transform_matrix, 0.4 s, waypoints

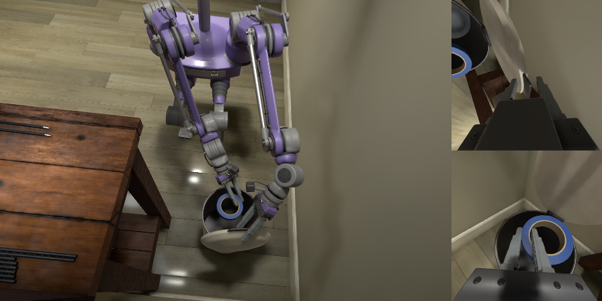R 593 224 418, 62 49 -61, 66 -75 6, 19. L 750 227 600, 58 -46 -68, 81 23 54, 42. Camera 918 128 1442, -47 2 -88, -8 99 7
right matrix: 0.432 0.656 0.619 0.593 0.441 -0.752 0.490 0.224 0.787 0.061 -0.614 0.418; gripper: 0.019
left matrix: 0.087 0.812 0.578 0.750 0.859 0.232 -0.456 0.227 -0.504 0.536 -0.677 0.600; gripper: 0.042

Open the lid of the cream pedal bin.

right matrix: 0.427 0.664 0.614 0.603 0.447 -0.745 0.495 0.234 0.786 0.063 -0.615 0.409; gripper: 0.000
left matrix: 0.046 0.812 0.582 0.762 0.852 0.272 -0.447 0.230 -0.521 0.516 -0.680 0.601
